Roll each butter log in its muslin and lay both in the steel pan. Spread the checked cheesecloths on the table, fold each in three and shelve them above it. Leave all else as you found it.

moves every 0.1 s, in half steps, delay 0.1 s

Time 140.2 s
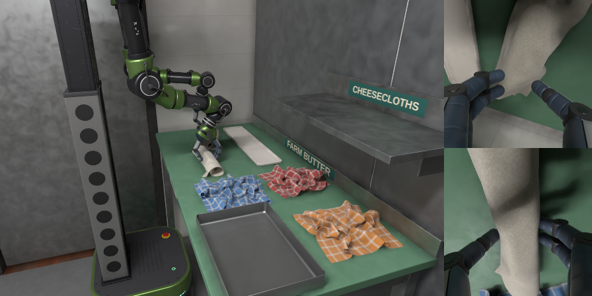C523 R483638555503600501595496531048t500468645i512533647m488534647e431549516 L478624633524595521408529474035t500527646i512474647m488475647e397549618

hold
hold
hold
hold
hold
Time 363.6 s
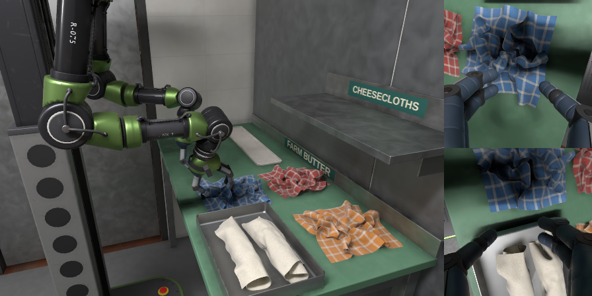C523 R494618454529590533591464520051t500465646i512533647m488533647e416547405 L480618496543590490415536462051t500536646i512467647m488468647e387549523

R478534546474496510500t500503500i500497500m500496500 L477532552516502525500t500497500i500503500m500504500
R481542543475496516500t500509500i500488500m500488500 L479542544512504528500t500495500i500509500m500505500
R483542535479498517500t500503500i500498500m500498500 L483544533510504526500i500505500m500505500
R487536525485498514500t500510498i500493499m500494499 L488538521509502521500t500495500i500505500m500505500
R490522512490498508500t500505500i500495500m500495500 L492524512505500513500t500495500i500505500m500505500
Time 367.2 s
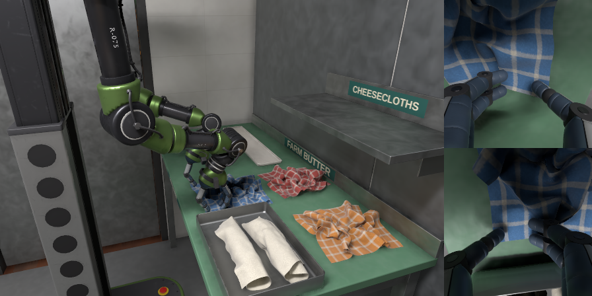C523 R492642466505600508595493530031t500473645i512522647m488522646e443551418 L478643508509600496405507468031t500527645i512478646m488478646e410551520

R500508500496498511500t500507498i500494498m500494498 L500506500497502513500t500490497i500507498m500507498
R500506498496500509500t500513496i500490497m500490497 Lt500485496i500511497m500511497
Rt500512496 Li500508498m500508498
R500502500t500507498i500495499m500495499 Lt500495499
Rt500501501i500499501m500499501 Lt500500501i500501501m500501501
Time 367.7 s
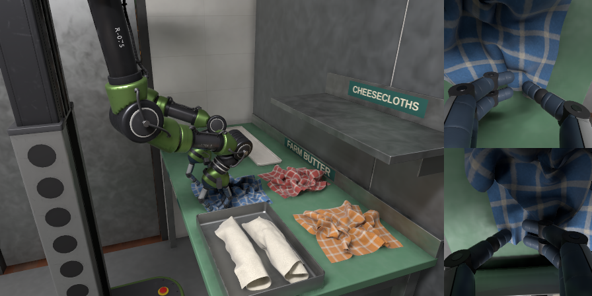C523 R493643465498600506595500531011t500484642i512513644m488513644e448551421 L478643508502600495405500469008t500513641i512487644m488488643e415551520

Rt500498502m500501502 Lt500503503i500499502m500499502
Rt500496502i500502501m500502502 Lt500504503i500498502m500498502
Rt500497502i500501501
Ri500501501 Li500499501
Rt500498501i500501501m500502502
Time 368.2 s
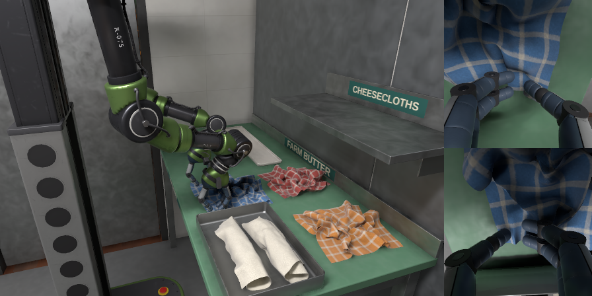C523 R492643466498600506595500531014t500482644i512514646m488513645e448551421 L478643508502600495405500469012t500516644i512487645m488487645e415551520

R498498498 L498498500t500502500m500498501
R498490498502500498500 L496488499500500498500
R498484498 L493482497t500501501i500498501
R498480498 L489480496t500501501
R498484498502500498500t500497501i500507501m500507501 L484486493t500506501i500491501m500491501
R496490499t500496501i500508501m500508500 L478492493
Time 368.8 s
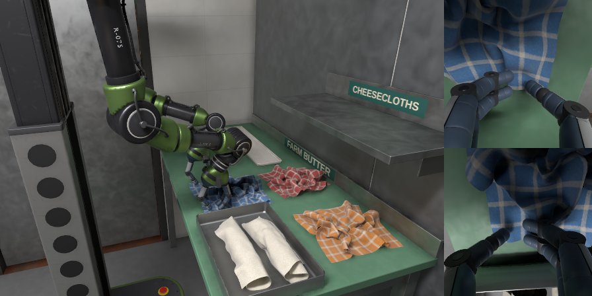C523 R492641465499600506595499531017t500480645i512514646m488514646e446551419 L477641508503600495405501469015t500518645i512486646m488486646e413551520

Rm500507500 L480496492t500504500
R498496500 Lm500497500
L493498497
hold
hold
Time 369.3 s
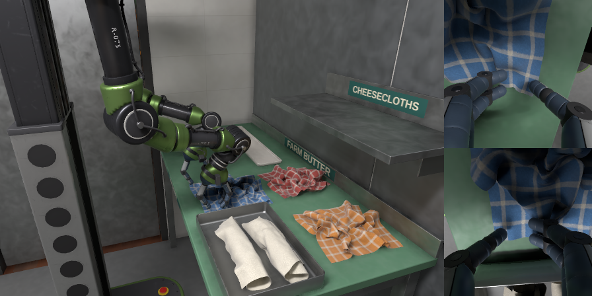C523 R492640465500600507595498531028t500477646i512522647m488522647e445551419 L474640507503600495405501469029t500523645i512477647m488477647e409551520

R496504499 L498504500
R491510498498500500500 L496508501
R489514496 L496512501
R489514496498500502500 L496514499502500502500
R489512496 L494514499
R489512496498500502500 L494512499500500502500
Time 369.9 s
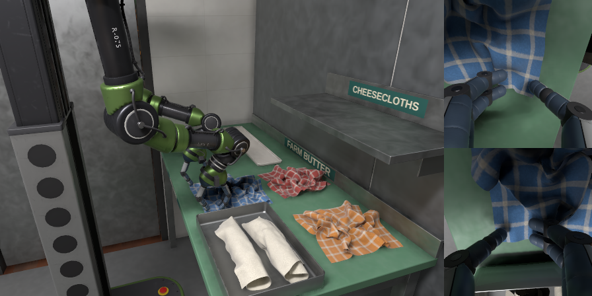C523 R491642465499600506595499530028t500477646i512522647m488522647e445551419 L474642507503600495405501469029t500523645i512477647m488477647e410551520

L496508501
hold
hold
hold
Rt500502499i500497499 Lt500498499i500503499m500501500
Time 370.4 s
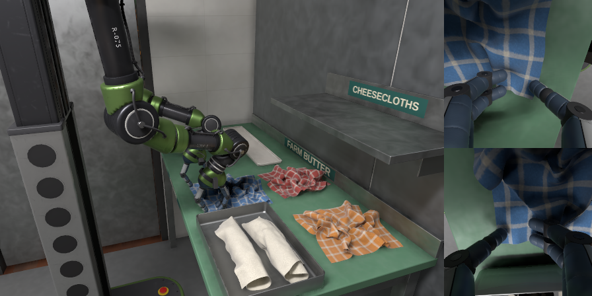C523 R490643465499600505595500531028t500477646i512522647m488522646e445551419 L473643507502600495405501469028t500523645i512478647m488478646e410551520

Rt500507498i500494498m500496499 Lt500492498i500507498m500505499
Rt500511496i500491497m500493498 Lt500486496i500511497m500509498
Rt500511496i500492497m500492498 Lt500486495i500511497m500510498
Rt500513495i500489497m500489497 Lt500486494i500512496m500511497
Lt500493498i500507498m500507499
R498500498t500510497i500491498m500491498
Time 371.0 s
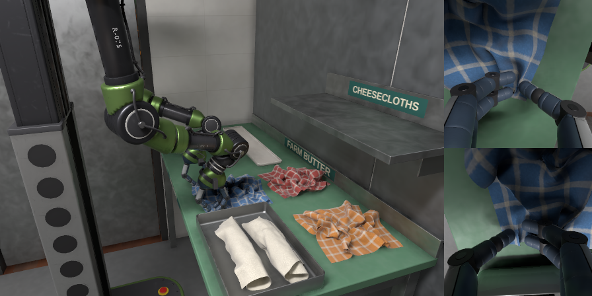C523 R490643465498600505595500531006t500490641i512512644m488514644e445551419 L473643507502600495405500469001t500508640i512490643m488488643e410551520

Rt500505499 Lt500499501i500502500m500503500
Rt500505500i500495499m500495500 Lt500496499i500505499m500505499
Rt500503500i500495499m500497500
Rt500506498i500493498m500494499 Lt500490496i500509497m500509497
Rt500505498i500493498 Li500510497
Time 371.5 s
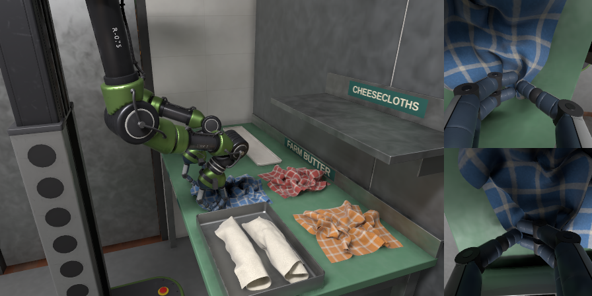C523 R490643464498600505595500530000t500496641i512507644m488508644e445551419 L473643507502600495405500469000t500507641i512491644m488490644e411551520

Rt500509496i500490496m500492497 Lt500489495i500511496m500509497
Rm500492497 Lt500489495m500509497
Rt500511495i500489496m500491496 Li500511495m500510496
hold
Ri500489495m500490496 Lt500488494
Rt500511494
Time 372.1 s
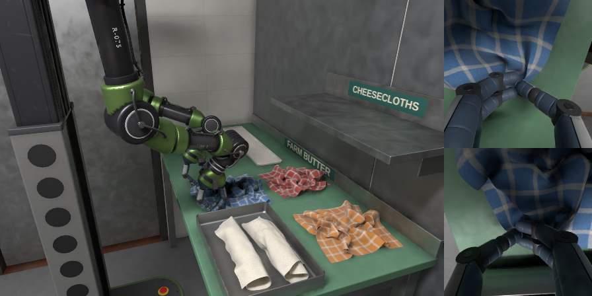C523 R490643464498600505595500530000t500496641i512506644m488507644e445551419 L473643507502600495405500469000t500506641i512493644m488492644e411551520

Ri500489495 Li500511495
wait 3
R498486500501500496500 L498486502503498495500
R498470500504500489500 L499470506504498491500
R498448500506500480500t500512494 L503448512506498482500
R500432502509500475500 L504432516507500476500
R503424503508502472500 L505424521510500471500
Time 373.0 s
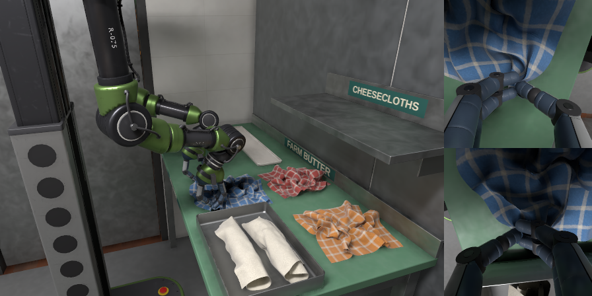C523 R490638465505600507595493530000t500496641i512505644m488506644e441551416 L474638509508600497405507468000t500505641i512493644m488492644e406551520

R507422505508502470500i500489495 L506422525512498471500
R510422508508502470500 L510422528512498471500
R516422509508502470500 L513422530512498471500
R519424510509502469500 L515424531512500471500
R519424510509500469500 L515424529512498471500m500510496
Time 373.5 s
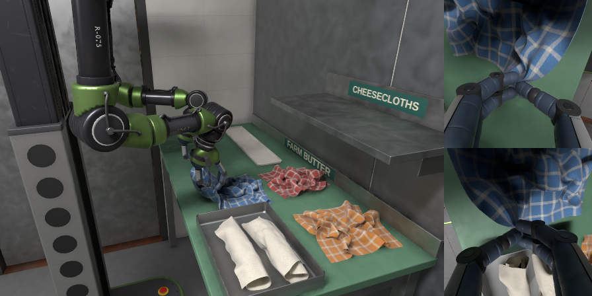C523 R493621466527595513591471528000t500496641i512505644m488506644e431551407 L477621514529595505410530469000t500505641i512493644m488492644e392550520

R519424510508500472500 L517424529512498473500
R519424512506500472500 L516424527512498473500
R522424514506502474500 L518424525511500475500
R522424516506502474500 L520424524511500475500
R524424517506500474500 L524424523511500475500
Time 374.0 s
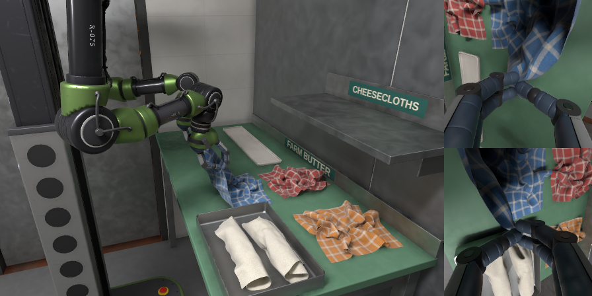C523 R498605469546587518583451525000t500496641i512505644m488506644e427549401 L481605521547587513418549472000t500505641i512493644m488492644e383549520

R525424519505500474500 L524424523511500475500
R525424519505500474500 L524424523511500475500
R527424519506500474500 L522424524511498477500
R526424517506500474500 L522424524511498477500
R526424517506500474500 L524424523511500477500
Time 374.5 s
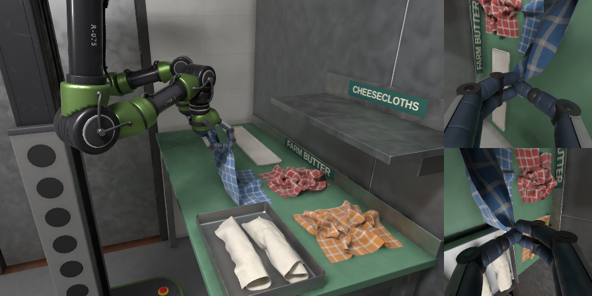C523 R504588473561576521573435523000t500496641i512505644m488506644e428549400 L486588526562576519428565476000t500505641i512493644m488492644e379548520

R524424517507500476500 L524424523509500477500
R525424519507502478500 L524424523509500477500
R525422519505502478500 L522424524507500478500
R523422519505500478500 L521424522507500478500
R523424519505500478500 L521422522507500478500
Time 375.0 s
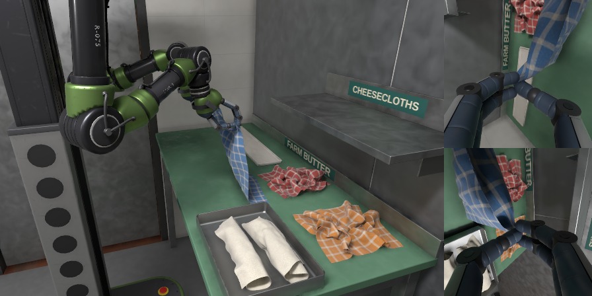C523 R510572477573564524561423519000t500496641i512505644m488506644e430550401 L492572531573564524439577481000t500505641i512493644m488492644e379547519

R521426520508500480500 L521424522508500480500
R518436518506500482500 L518434518506500482500
R513450513505500485500 L514450515505500487500
R508470506 L508470508
L503486503501498496500
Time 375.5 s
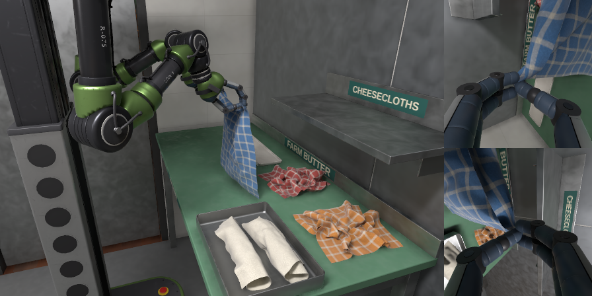C523 R514558481581553526550415516000t500496641i512505644m488506644e433550405 L496558536581553526450585484000t500505641i512493644m488492644e381548518

R500494500
hold
hold
hold
hold
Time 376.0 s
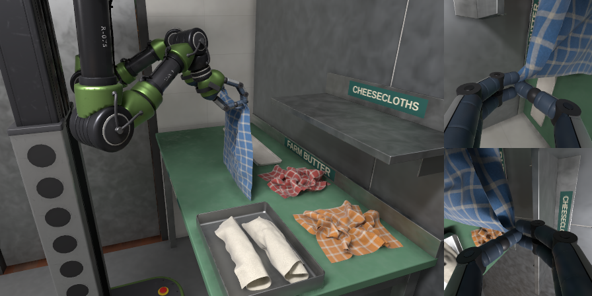C523 R514557481582551526549414516000t500496641i512505644m488506644e434551405 L497557536581552527451586484000t500505641i512493644m488492644e381548518

hold
hold
hold
hold
hold
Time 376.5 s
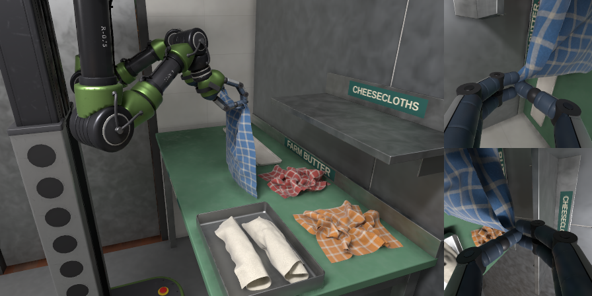C523 R514557481582551526549414516000t500496641i512505644m488506644e434551405 L497557536581552527451586484000t500505641i512493644m488492644e381548518

hold
hold
hold
hold
hold
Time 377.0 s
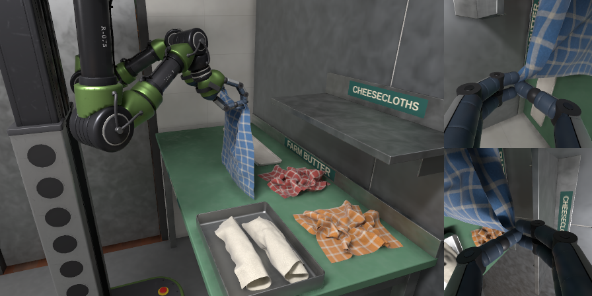C523 R514557481582551526549414516000t500496641i512505644m488506644e434551405 L497557536581552527451586484000t500505641i512493644m488492644e381548518

hold
B500502500
B500509500
B500519500
B500530499
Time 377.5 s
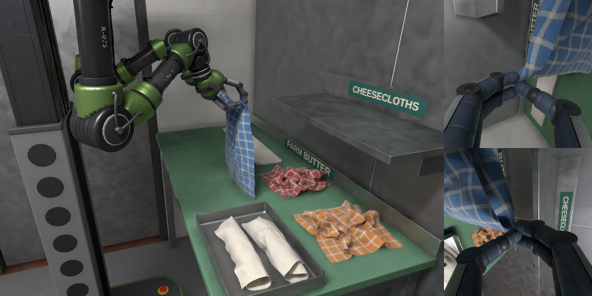C523 R514557482582551527549414516000t500496641i512505644m488506644e433551407 L496557537581552527451586484000t500505641i512493644m488492644e381548520

B500540499
B500548500
B500554500
B500559499
B500563499
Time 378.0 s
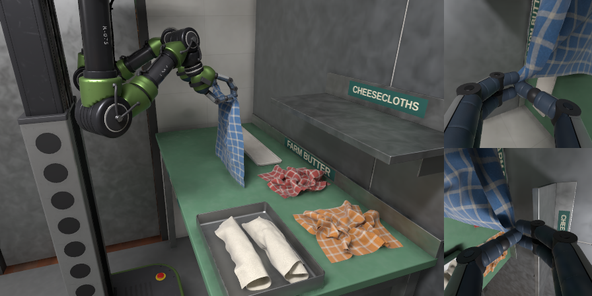C523 R506557506582551526549414516000t500496641i512505644m488506644e427551427 L489557560581552527451586484000t500505641i512493644m488492644e374548540

B500565499
B500565499
B500564499
B500561499
B500556499
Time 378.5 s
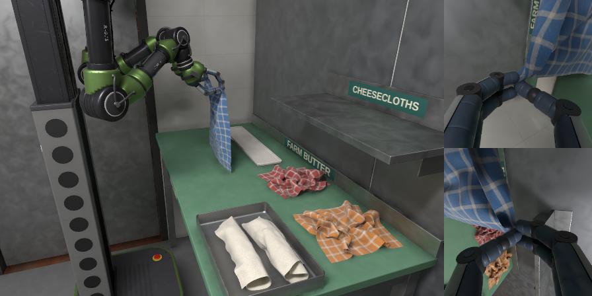C523 R496557538582551526549414516000t500496641i512505644m488506644e416551459 L478557592581552526451585484000t500505641i512493644m488492644e364548572

B500549499
B500541500
B500532500
B500523500
B500512499
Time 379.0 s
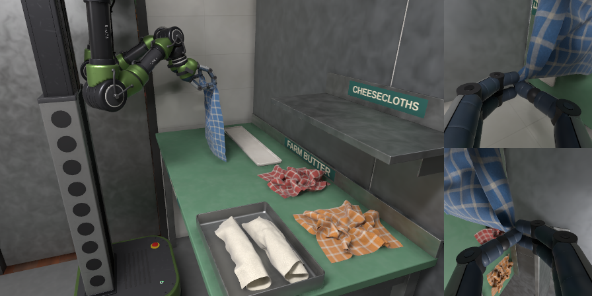C523 R489557559582551526549414516000t500496641i512505644m488506644e408551482 L471557614581552526451586484000t500505641i512493644m488492644e357548595

hold
hold
hold
hold
hold
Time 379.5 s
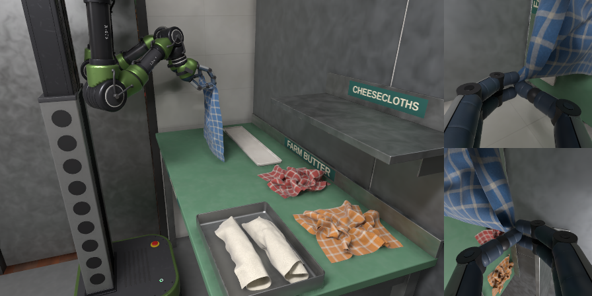C523 R489557559582551526549414515000t500496641i512505644m488506644e407551485 L471557614581552526451586484000t500505641i512493644m488492644e356548598

hold
hold
hold
hold
hold
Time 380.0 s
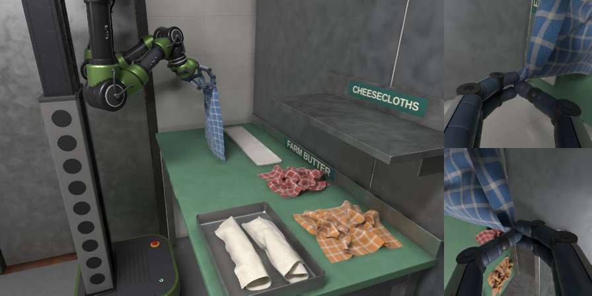C523 R488557560582551526549414516000t500496641i512505644m488506644e407551485 L471557615581552526451586484000t500505641i512493644m488492644e356548598

R508500500 L507500503
R518500506498500502500 L516500509498500502500
R534500513499500504500 L533500517499500504500
R545500517497500507500 L544500521497500505500
R553502519497500507500 L550502524497500507500
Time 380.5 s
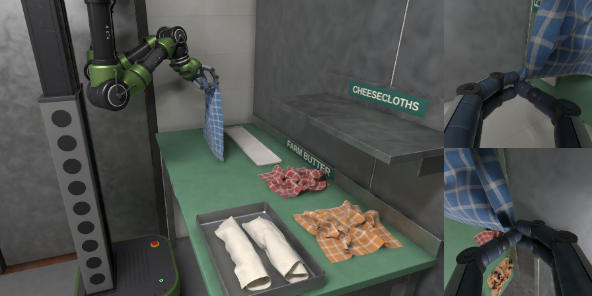C523 R492557561581553525550415516000t500496641i512505644m488506644e409551487 L475557616581553526449585484000t500505641i512493644m488492644e360549598

R556502520497498507500 L551502525497500507500
R553502519499498506500 L551502525499500506500
R553500519499500506500 L550500524499500506500
R551500519497500507500 L550500524499498506500
R551500517497500507500 L548500524497498507500
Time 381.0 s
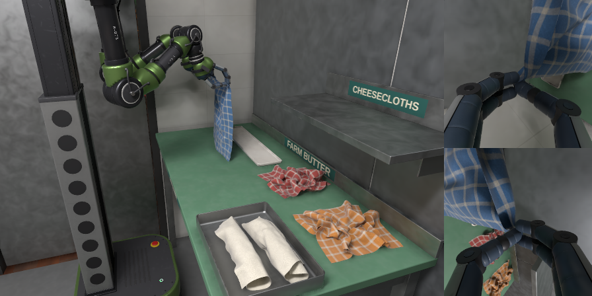C523 R504558566578557525555418517000t500496641i512505644m488506644e417551498 L486558622578557525445582483000t500505641i512493644m488492644e375551599

R544500515 L542500521
R533500511499500504500 L532500515498500502500
R518498506 L516498509
R507498503
L498498498500500500500
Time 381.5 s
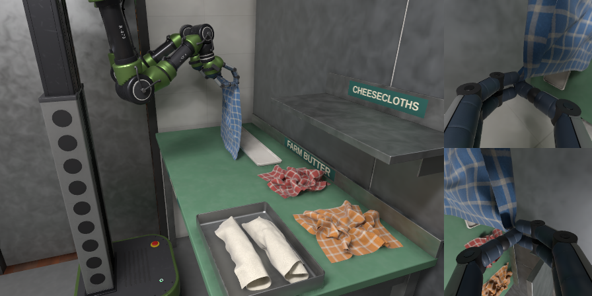C523 R512558569576560524557420519000t500496641i512505644m488506644e425550505 L494558626576560525443580481000t500505641i512493644m488492644e386551601

hold
hold
hold
L500498500
R498500498
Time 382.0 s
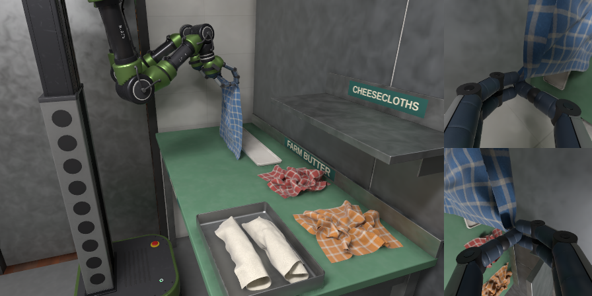C523 R512558569576560524557420519000t500496641i512505644m488506644e425550505 L494558626576560525443580481000t500505641i512493644m488492644e386551601

L500498498
hold
hold
hold
hold
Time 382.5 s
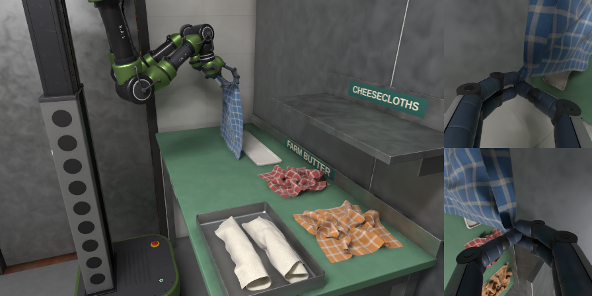C523 R512558569576560524557420519000t500496641i512505644m488506644e425550505 L494558625576560525443580481000t500505641i512493644m488492644e386551601

hold
hold
hold
hold
hold
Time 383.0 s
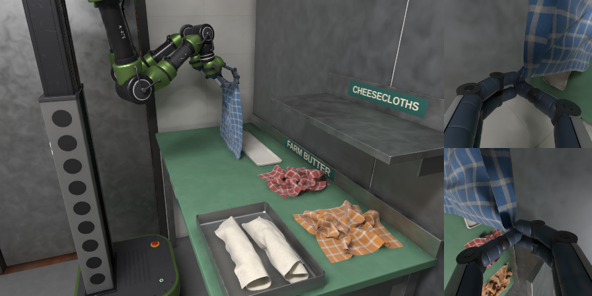C523 R512558569576560524557420519000t500496641i512505644m488506644e425550505 L494558626576560525443580481000t500505641i512493644m488492644e386551601

hold
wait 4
R509508502 L509506502
R521520503 L520518506500500502500
R530534508500500502500 L531534509498500502500
R533546509499500504500 L531546509499500504500
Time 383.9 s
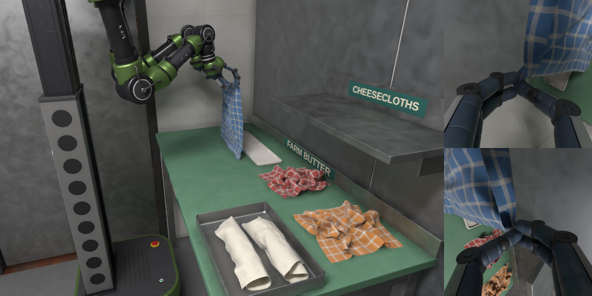C523 R514559569576560524557420519000t500496641i512505644m488506644e425550505 L495559626576560525443580481000t500505641i512493644m488492644e387551601

R518552506497500507500 L518552506497500507500
R498554500496498511500 L500554498496500511500
R477554491497498513500 L478554493495500513500
R462554486495500513500 L462554486495500513500
R453554482495500513500 L451554484495500513500
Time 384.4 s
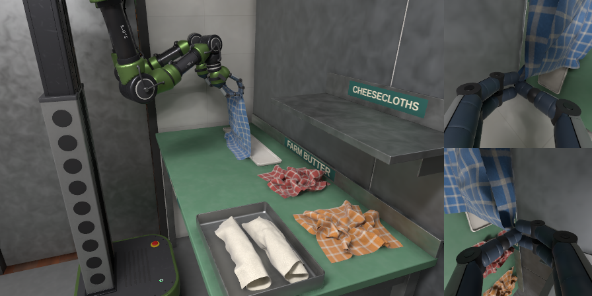C523 R517571570572565524562424520000t500496641i512505644m488506644e427550506 L498570627572565523438576479000t500505641i512493644m488492644e389551601

R447554483495500513500 L447554481497500513500
R443554482495500515500 L445554482495500515500
R443554482495500515500 L444554480495500515500
R444554480495500515500 L445554482495500515500
R447554481495500515500 L447554481495500515500
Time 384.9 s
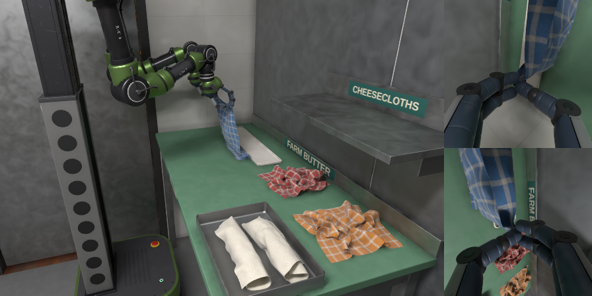C523 R506583566565573521569432523000t500496641i512505644m488506644e421551501 L488582623565573521431568477000t500505641i512493644m488492644e381551600

R451554482495500515500 L449554483495500515500
R451554484496500517500 L451554484494500518500
R453554484496500517500 L453554484494500518500
R453552484494500518500 L454554486494500518500
R453552484494500518500 L453554484494500518500
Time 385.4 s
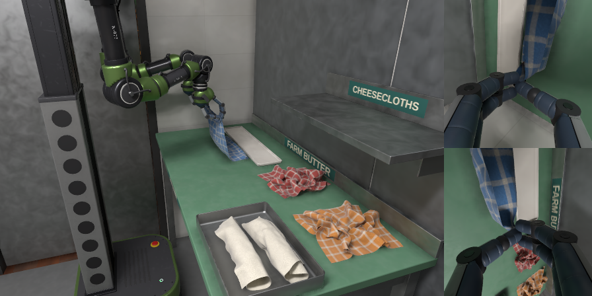C523 R495595563556581518577441525000t500496641i512505644m488506644e417551497 L477595620556581518423558474000t500505641i512493644m488492644e375551599

R453554484494500518500 L453552484494500518500
R453552484496500517500 L453552484496500517500
R451552484496500517500 L451552484496500517500
R451552484496500517500 L451552484495500515500
R451552484494500518500 L451552484493500516500
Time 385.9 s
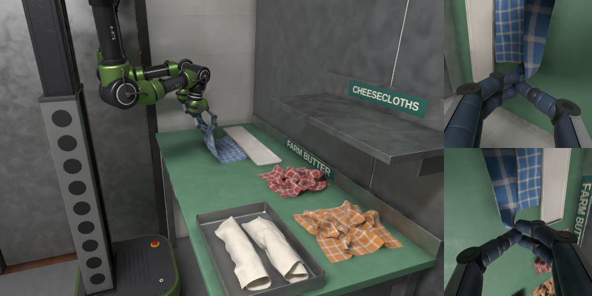C523 R485606559545588515584453527000t500496641i512505645m488506644e414551495 L467606617545588515416547472000t500505641i512493644m488492644e372551598

R453552484494500518500 L451550484494500518500
R451552484494500518500 L451550484494500518500
R451552482494500518500 L451550484494500518500
R451550482496500517500 L451552482494500518500
R449550483496500517500 L449552483494500518500
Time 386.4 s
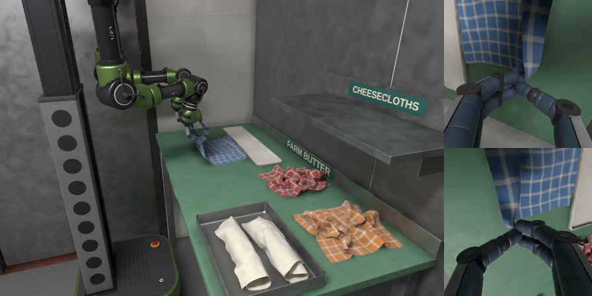C523 R475618556533594510589465529000t500496641i512505645m488506644e413551493 L457618613533594511411535471000t500505641i512493644m488492644e369551597

R449550483494500518500 L449550483494500518500
R449550483494500520500i500488495m500490495 L449548483494500518500
R449548483494500520500 L449548483494502518500
R449546483494500520500 L449548483494502518500
R447546481494500518500t500512494m500489495 L447546483494500518500
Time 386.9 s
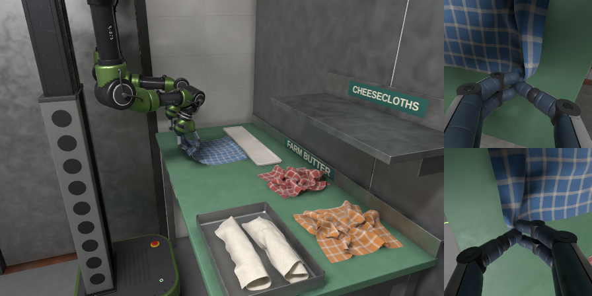C523 R464629552520598506593479530000t500496641i512505645m488506644e412551492 L446629610521598506407521469000t500505641i512493644m488492644e368550597

R445544482496500517500 L447544481494500518500
R445542482495500515500 L444540480496500517500
R449534485497500513500i500488494 L451534482495500515500t500489495
R460526488496500511500 L462524486496500511500
R476514493 L477514491
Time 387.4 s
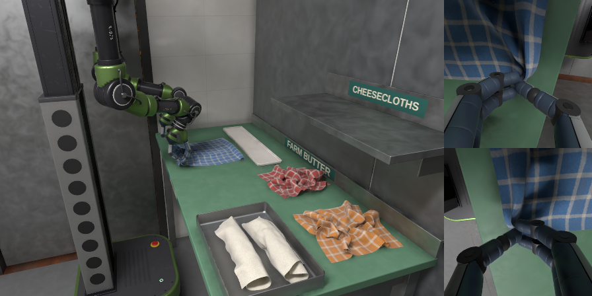C523 R453638549508600502595492531000t500496641i512505645m488506644e412551492 L434638606508600503405508469000t500504641i512493644m488492644e367550597

L488506494i500512495m500511495
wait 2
Lt500489494
hold
R498500498
R495502497 L496502499
R491504496500500502500 L491504498500500502500
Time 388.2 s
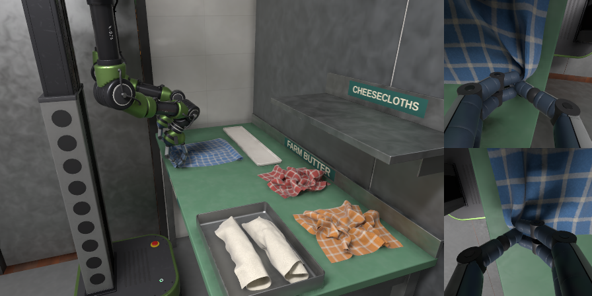C523 R450640548505600501595495531000t500496641i512505645m488506644e412551492 L432640605505600501405505469000t500504641i512493645m488492645e367550597

R488506494498500502500 L487506497499500504500
R487508495499500504500 L485508497
R486508493 L485508497499500504500
R488508494499500504500 L485508497
R488506494 L489506498
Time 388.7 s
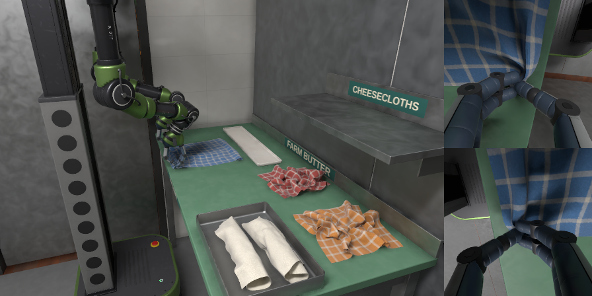C523 R448642547503600501595497531000t500496641i512505645m488506644e412551492 L429642604503600501405503469000t500504641i512493645m488492645e366550597

L491504498
R493502497
hold
R498500498
hold
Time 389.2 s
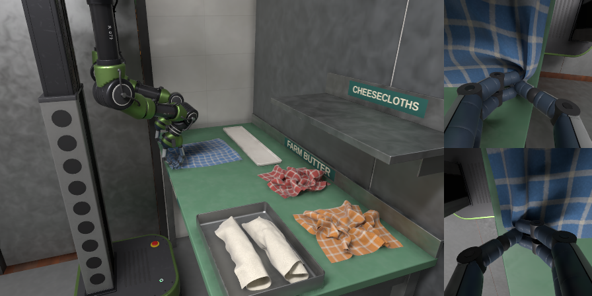C523 R446643546502600500595498531000t500496641i512505645m488506644e411551491 L428643604502600501405502469000t500504641i512493645m488492645e366550597

hold
Rt500509495i500491495m500492496 Lt500491496i500509496m500509496
Rt500497500i500502499m500502500 Lt500503500i500499499m500499499
Rt500483503i500515501m500514502 Lt500517504i500486502m500487502
Rt500478504i500519502m500518502 Lt500522504i500482502m500483502
Rt500481504i500517502m500517502 Li500484502
Rm500509501
Ri500504500
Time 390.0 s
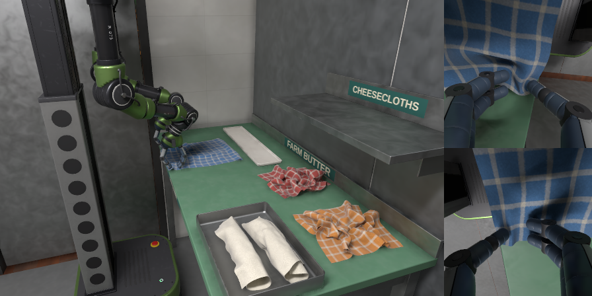C523 R446643546502600500595498531027t500477645i512521646m488522646e411551491 L428643604502600501405502469028t500523645i512478647m488478646e366550597

Rt500499500 Li500499500
hold
hold
R497488497502500498500 L496488501
R495476495501500496500 L494476501501500496500
R496460493502500491500 L492460502503500493500
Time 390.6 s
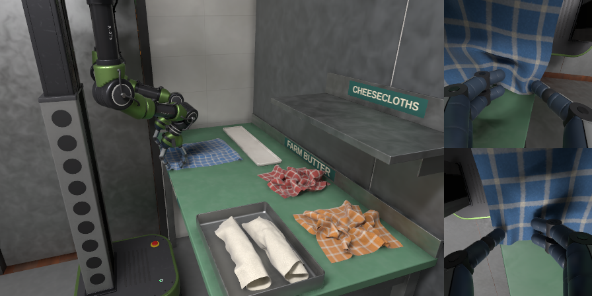C523 R446642546502600501595498531034t500474646i512525646m488525647e411551491 L428642604502600501405502469034t500526645i512475647m488475647e366550597

R499452494504502489500 L494450501504498489500i500501500m500501500
R505448495504506489500 L499448504504494489500
R512450497504512489500 L510450508504488489500
R527456500503514487500 L522456516506484488500
R538460504503516487500t500501500m500499500 L533460521506484488500
